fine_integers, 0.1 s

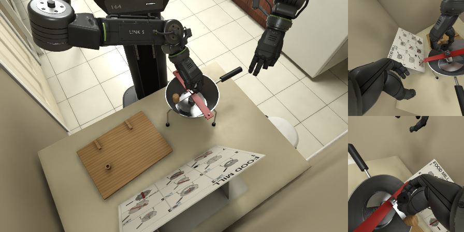R 396 164 208, 0 -1 -100, 79 61 0, 22, tips 12 20 104, 21 55 106, 5 55 105, -8 36 49, -18 35 44. L 416 349 305, 0 0 -100, -85 53 0, 36, tips 12 -15 105, 20 -64 105, 5 -64 106, -8 -34 56, -18 -33 50. Base. Camera 849 50 857, -47 5 -88, 13 99 -1
39596,16387,20785,13816,28149,-130,2197,1235,2016,10423,2062,5489,10570,491,5457,10538,-803,3562,4886,-1835,3497,4438,41581,34861,30497,15157,-27509,-59,3606,1226,-1526,10471,1988,-6390,10509,484,-6393,10559,-805,-3372,5581,-1770,-3252,4989,0,0,0

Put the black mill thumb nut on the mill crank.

39038,17040,19912,13769,28228,-6,702,1335,2516,10323,1985,5025,10462,491,5257,10438,-806,3571,4871,-1819,3498,4433,41616,34800,30498,15155,-27508,-60,3647,1235,-1530,10472,1986,-6395,10507,481,-6396,10556,-806,-3373,5588,-1752,-3253,4997,8,0,1
